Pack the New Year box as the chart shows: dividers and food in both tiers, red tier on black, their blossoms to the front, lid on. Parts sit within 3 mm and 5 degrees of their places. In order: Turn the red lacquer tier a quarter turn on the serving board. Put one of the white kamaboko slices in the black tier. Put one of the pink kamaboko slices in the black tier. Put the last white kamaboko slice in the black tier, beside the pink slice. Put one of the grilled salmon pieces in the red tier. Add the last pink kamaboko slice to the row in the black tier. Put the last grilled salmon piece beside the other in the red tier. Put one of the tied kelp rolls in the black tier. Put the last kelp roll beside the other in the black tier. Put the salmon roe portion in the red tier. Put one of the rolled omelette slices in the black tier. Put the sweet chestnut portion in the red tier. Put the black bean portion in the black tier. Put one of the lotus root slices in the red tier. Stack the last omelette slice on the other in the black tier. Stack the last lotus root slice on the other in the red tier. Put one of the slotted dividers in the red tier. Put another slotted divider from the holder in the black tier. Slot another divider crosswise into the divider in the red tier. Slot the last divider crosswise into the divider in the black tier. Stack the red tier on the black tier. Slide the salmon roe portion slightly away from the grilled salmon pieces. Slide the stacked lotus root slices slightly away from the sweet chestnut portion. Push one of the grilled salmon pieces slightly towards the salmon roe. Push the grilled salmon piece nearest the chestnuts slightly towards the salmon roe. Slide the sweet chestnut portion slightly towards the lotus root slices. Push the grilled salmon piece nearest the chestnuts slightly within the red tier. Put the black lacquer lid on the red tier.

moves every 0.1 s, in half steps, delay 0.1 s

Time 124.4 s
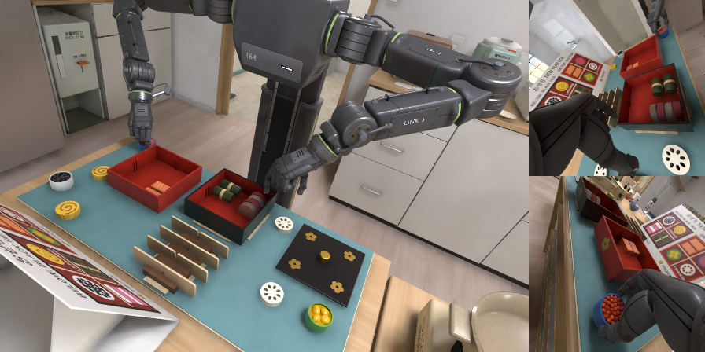C536 R434632451500600500528500404029t513510605i513567606m505537559r492534553l482533548e403546530 L530605380500600500599500516043t513499604i513423606m505463562r491467555l482467550e621540402

R505414460
R512406419500498500500
R514414379
R520440346
R520468333
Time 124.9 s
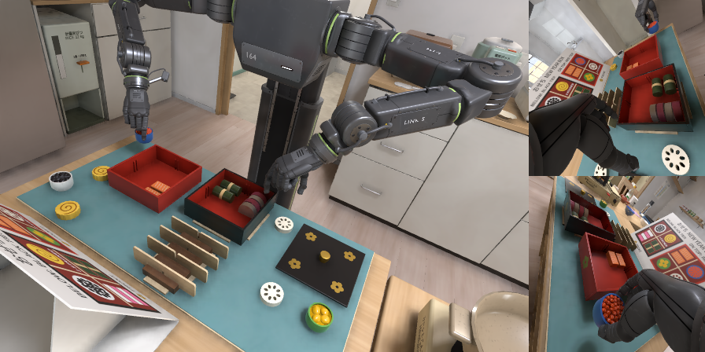C536 R435616437500600501528501404029t513510605i513567606m505537558r491535552l482534547e400543518 L530605381500600500599500516043t513499604i513423606m505463562r491467555l482467550e621540402

R522500343
R519524366497498501500
R515536409
R508538448
R504526479
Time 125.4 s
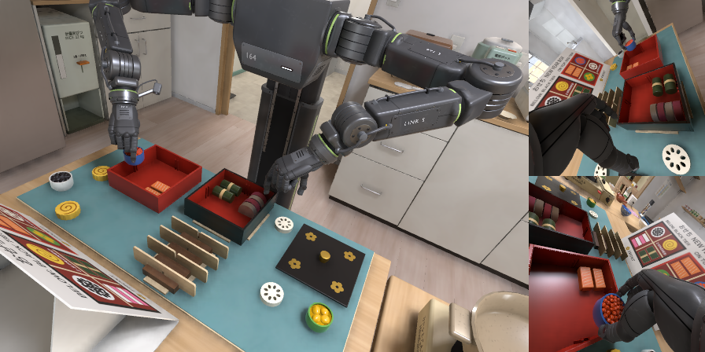C536 R439618409500600501530501405029t513510605i513567606m505537558r491535552l482534547e402545493 L530605380500600500599500516043t513499604i513423606m505463562r491467555l482467550e621540402

hold
hold
hold
hold
R499512502
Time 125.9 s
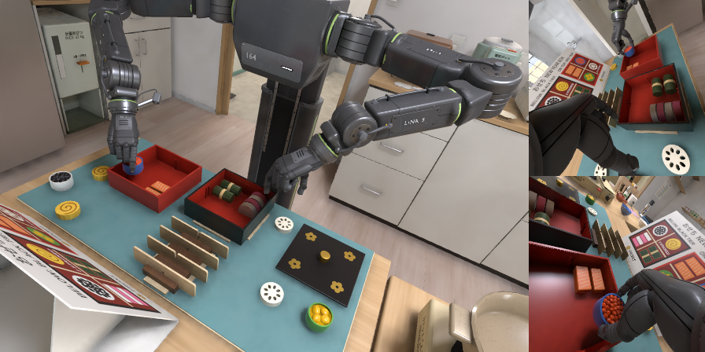C536 R439621408500600500530500404029t513510605i513567606m505537558r491535552l482534547e402546491 L530605380500600500599500516043t513499604i513423606m505463562r491467555l482467550e621540402

R499526502500502500500
R499540502
R499546502
R499544502
R499536502
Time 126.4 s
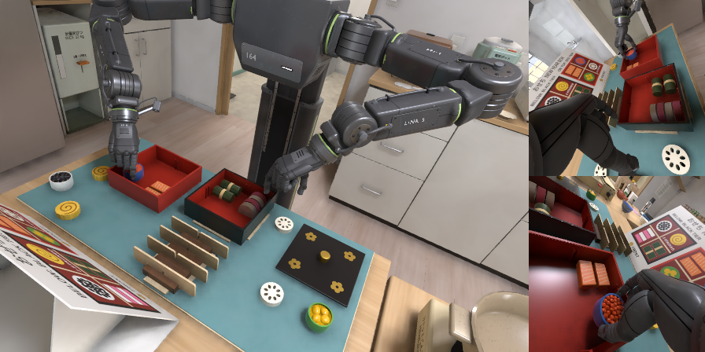C536 R438628408500600500529500404029t513510605i513567606m505537558r491535552l482534547e403550490 L530605380500600500599500516043t513499604i513423606m505463562r491467555l482467550e621540402

R501524503
R501516503
hold
Rt499504500
hold
hold
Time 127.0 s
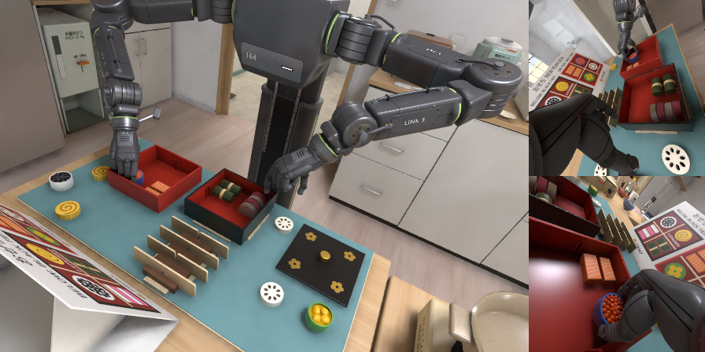C536 R438632408500600500529500404030t513509605i513568606m505537558r491535552l482534547e403552490 L530605380500600500599500516043t513499604i513423606m505463562r491467555l482467550e621540402

Rt500502500i501498500
Rt501500500i500501500
Rt500499500
Rt500498500i499502500
Rt500497500i500502500
Rt500497500i500503500
Rt500497500i500504500m500500502r500500501l500500501
Rm500500503r500500502
R501496503r500499503l500500501
R501494503m500500502l500500501
R502486501l500500501
